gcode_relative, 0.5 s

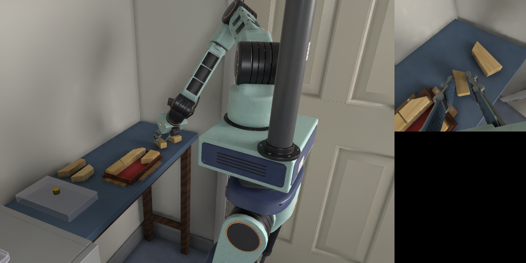R 492 -219 50, 59 -33 -73, -48 -88 0, 28. Base. Camera -212 723 625, 44 -79 -42, -87 -50 2

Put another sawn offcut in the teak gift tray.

G91 G1 X-15.1 Y80.1 Z33.6 A-0.1 B-0.3 C-16.9 S17.6
